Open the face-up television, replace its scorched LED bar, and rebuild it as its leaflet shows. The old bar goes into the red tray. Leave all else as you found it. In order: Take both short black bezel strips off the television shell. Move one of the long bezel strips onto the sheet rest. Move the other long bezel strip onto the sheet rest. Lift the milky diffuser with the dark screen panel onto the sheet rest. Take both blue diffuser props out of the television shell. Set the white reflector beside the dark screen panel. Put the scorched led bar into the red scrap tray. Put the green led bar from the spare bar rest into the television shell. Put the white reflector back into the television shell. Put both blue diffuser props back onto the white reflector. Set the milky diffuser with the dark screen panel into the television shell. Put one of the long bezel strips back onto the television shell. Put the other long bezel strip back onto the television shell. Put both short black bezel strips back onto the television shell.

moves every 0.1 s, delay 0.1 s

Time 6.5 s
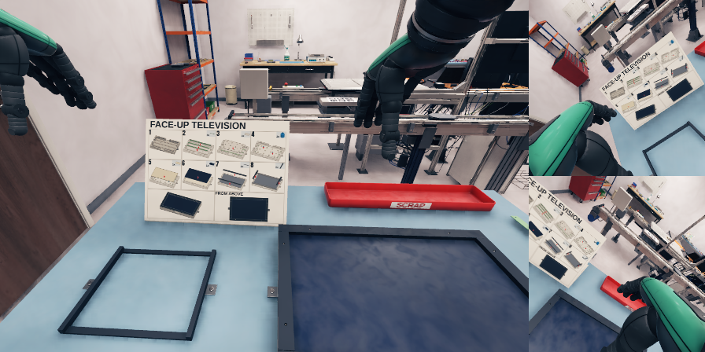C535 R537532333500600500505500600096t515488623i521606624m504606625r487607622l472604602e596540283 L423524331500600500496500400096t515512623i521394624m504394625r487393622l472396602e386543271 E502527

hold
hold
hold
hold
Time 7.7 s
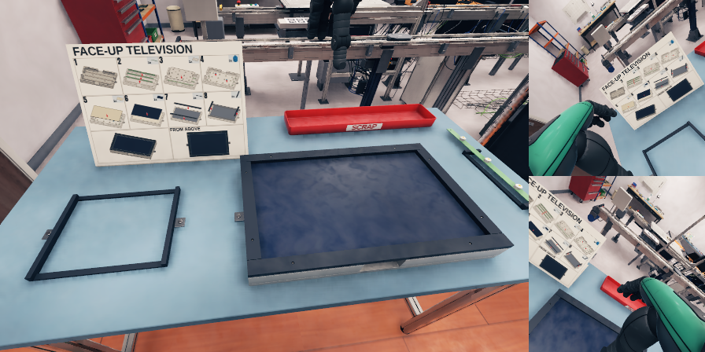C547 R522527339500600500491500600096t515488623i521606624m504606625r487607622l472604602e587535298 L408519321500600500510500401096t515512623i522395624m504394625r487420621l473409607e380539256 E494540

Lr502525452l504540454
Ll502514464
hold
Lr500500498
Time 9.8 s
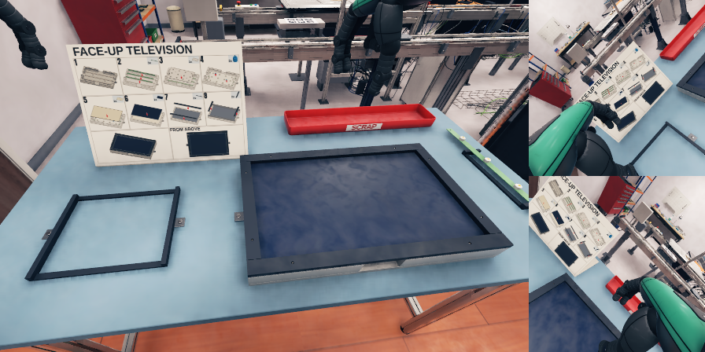C547 R538539338500600500463500593061t515508624i524582625m506585625r490540567l479539559e608540282 L423532321499600500483500402060t515492624i524418625m506415625r490460566l478461560e378541251 E494540

R533525499500483500500t500504500i500495500m500495500 L531528500500516499500t500496500i500505500m500505500
R533525499500483500500t500502500m500495500 L531528500500516500500t500498500m500505500
R533525499500483500500t500498500i500499500m500499500 L531527500500517500500t500502500i500501500m500501500
R533525499500484500500t500508499i500496500m500495499r500500498l500500499 L531528500500517500500t500492499i500504500m500505499r500500499l501500499
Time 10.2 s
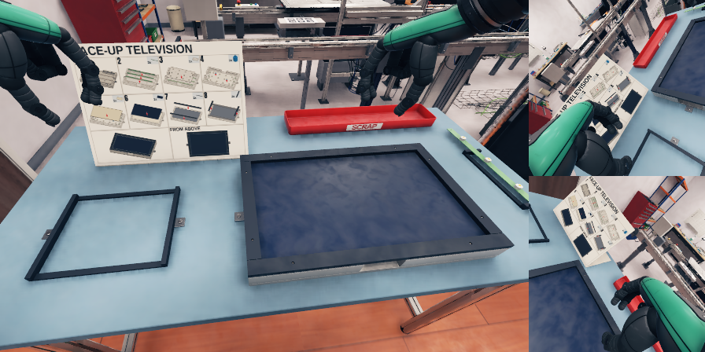C547 R553550338500600500439500579042t515517624i524574625m506575625r490540567l479539559e620542264 L438545322500600500457500410042t515483624i524426625m506425625r490460566l478461560e380548253 E494540

R533525499499484500500t500502500i500499500m500499500r500500499l500499500 L531529500500517499500t500498500i500501500m500501500l501500500
R533525499499483500500t500506499i500496499m500497499 L531528501500516499500t500494499i500504499m500503499l500500499e511517512
R533525499500483500500t500499500i500501500m500501500r500500501l500500501 L530528501500516500500t500501500i500499500m500499500l500500501e513518513
R534525499500483500500 L530528501500517500500l500501500
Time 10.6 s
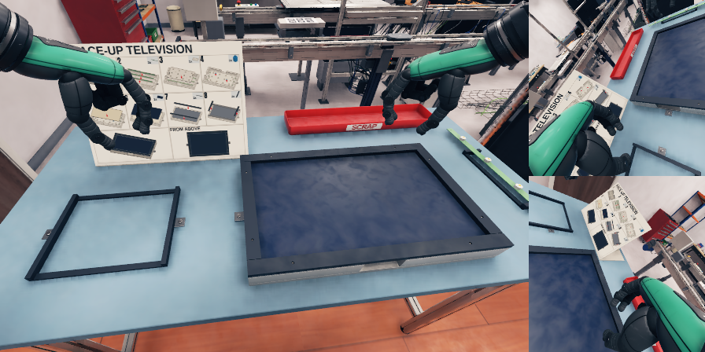C547 R565559337500600500424500565036t515521624i524572625m506572625r490540565l478539559e624540256 L449555322500600500439500421036t515479624i524428625m506428625r490460566l479461560e382553256 E494540

R534525499500483500500 L531527500500517500500r500500501l501500500
R533526499500482500500 L531528500500516499500
R533525500500483500500 L531528501500516499500
R533525500500483500500 L531528501500517500500
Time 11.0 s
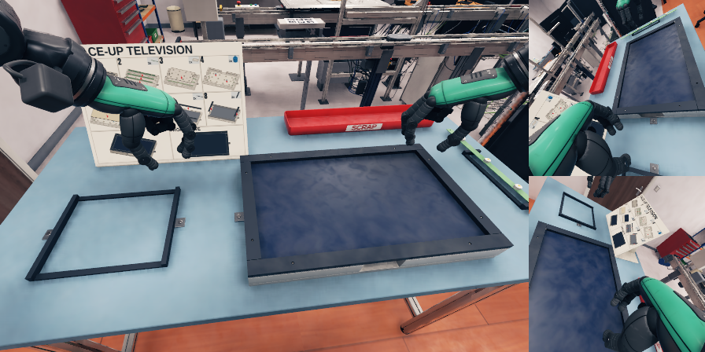C547 R581570337500600500409500542038t515521624i524573625m506573625r490540566l478539560e625539251 L464568322500600500420500440037t515479624i524427625m506427625r490460566l479461560e390562262 E494540

R533525499500483499500 L531527501500517500500
R533525499500483499500 L531527500500516500500
R533525499500483499500 L531528500500516499500
R532525499500483500500 L531528500501517499500
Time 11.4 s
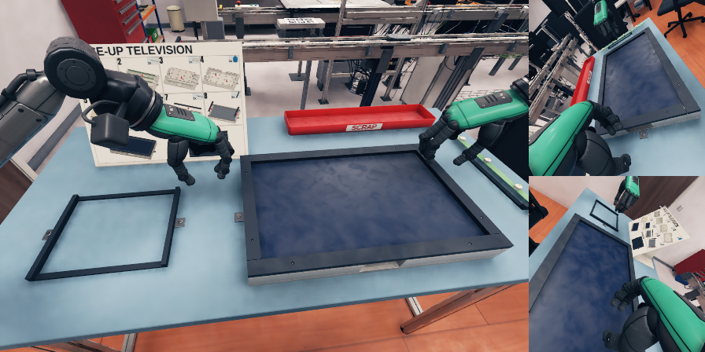C547 R593579336500600500402500522038t515521624i524573625m506573625r490540566l478539560e624542253 L475578322500600499409499458037t515479624i524427625m506427625r490460566l479461560e396566266 E494540

R533525499500483500500 L531528500501517500500
R533525500500483499500 L531527500500516500500
R526525500500486499500 L525527500500513500500
R515525499499491499500 L514526500500508499500
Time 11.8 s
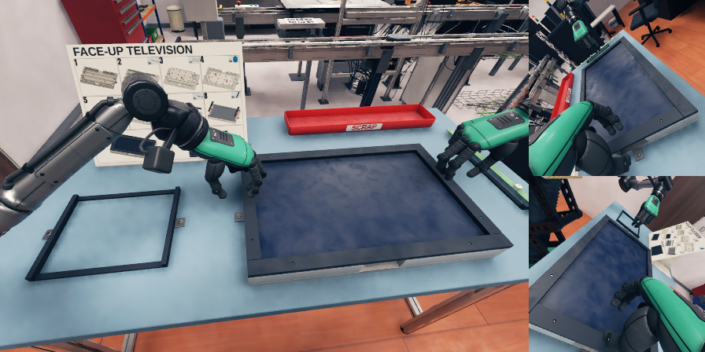C547 R607589336499600500400499497038t515521624i524573625m506573625r490540566l478539560e622547259 L488589323500600500402499481037t515479624i524427625m506427625r490460566l479461560e405571271 E494540

R506519499 L505519500
L501510499
R500502500
hold
